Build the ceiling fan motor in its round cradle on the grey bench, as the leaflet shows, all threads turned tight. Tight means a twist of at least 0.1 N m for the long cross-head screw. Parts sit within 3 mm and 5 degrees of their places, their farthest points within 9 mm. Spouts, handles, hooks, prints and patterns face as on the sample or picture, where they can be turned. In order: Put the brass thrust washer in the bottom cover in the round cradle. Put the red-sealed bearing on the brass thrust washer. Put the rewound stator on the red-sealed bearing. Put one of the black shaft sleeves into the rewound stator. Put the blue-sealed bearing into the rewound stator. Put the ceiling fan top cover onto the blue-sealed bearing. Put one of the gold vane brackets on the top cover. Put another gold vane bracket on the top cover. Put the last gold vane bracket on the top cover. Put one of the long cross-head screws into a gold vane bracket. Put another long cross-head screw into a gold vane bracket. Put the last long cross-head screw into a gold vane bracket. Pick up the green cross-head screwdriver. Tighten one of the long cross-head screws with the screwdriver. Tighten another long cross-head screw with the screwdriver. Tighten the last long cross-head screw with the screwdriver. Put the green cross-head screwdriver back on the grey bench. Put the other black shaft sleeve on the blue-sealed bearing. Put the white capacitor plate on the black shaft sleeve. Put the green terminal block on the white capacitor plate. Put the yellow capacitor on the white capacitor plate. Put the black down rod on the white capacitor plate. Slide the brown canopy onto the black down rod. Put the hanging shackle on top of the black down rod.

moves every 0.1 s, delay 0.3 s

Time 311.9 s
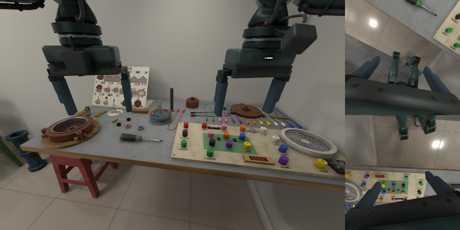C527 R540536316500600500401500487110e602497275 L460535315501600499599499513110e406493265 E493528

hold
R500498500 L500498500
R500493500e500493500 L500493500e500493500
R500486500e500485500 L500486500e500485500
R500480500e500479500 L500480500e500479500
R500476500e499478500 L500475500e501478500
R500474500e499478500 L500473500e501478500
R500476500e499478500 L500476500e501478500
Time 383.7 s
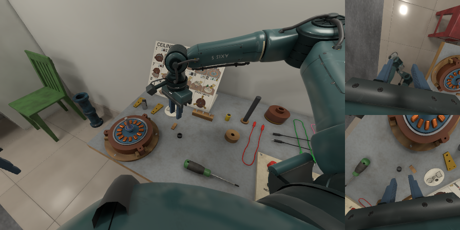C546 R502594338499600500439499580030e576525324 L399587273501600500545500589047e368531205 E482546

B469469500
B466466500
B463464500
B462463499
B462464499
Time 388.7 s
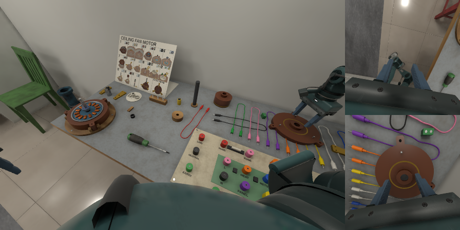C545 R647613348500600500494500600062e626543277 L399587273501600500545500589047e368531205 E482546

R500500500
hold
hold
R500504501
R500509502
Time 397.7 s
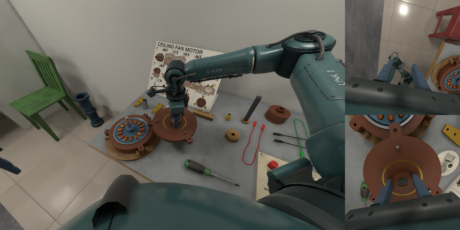C545 R502605340499600501486499599050e574532325 L399587273501600500545500589047e368531205 E482546

R473458498
R465459497500499500500
R458466497
R451478496
R447488496
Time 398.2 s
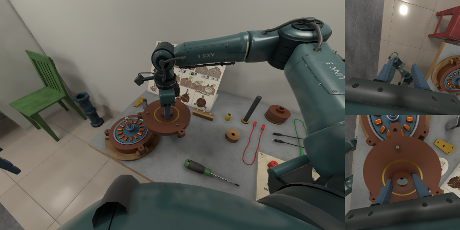C545 R492591339499600501486499599050e568527326 L399587273501600500545500589047e368531205 E482546

R446495496e447498496
R448498497500499501500e449500493
R457503497
R468509498
R483513500
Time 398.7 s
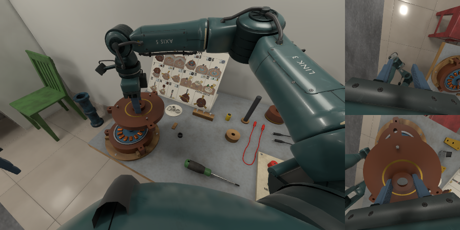C546 R465583337499600500485500599050e543523326 L399587273501600500545500589047e368531205 E482546

R493513500
R499508500
hold
hold
hold
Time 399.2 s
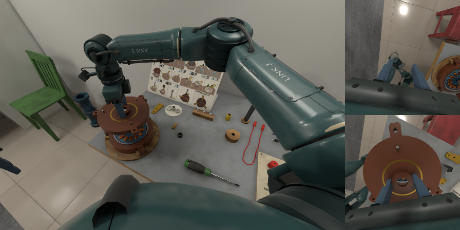C546 R453588336498600499485500599050e529526324 L399587273501600500545500589047e368531205 E482546

hold
hold
R501498500
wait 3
R500502500
R501506500501499500500
R501509499
R500510500
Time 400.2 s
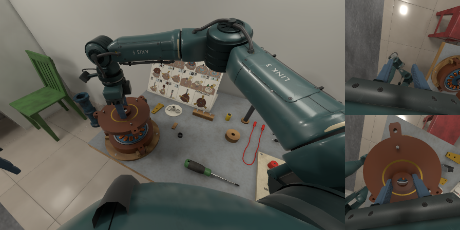C545 R454589336498600500485500599050e529527324 L399587273501600500545500589047e368531205 E482546

R500514500
R500518500
R500521499
R500522499
R500523500
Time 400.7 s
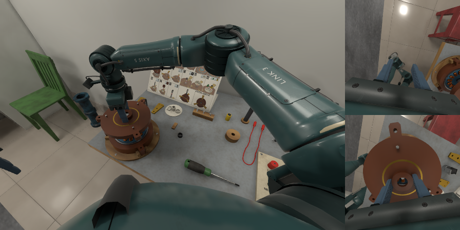C545 R454597336498600500484499599050e529531324 L399587273501600500545500589047e368531205 E482546

R500521500
R500516500
R501511500500501499500
R501506500
R500501500500500500500
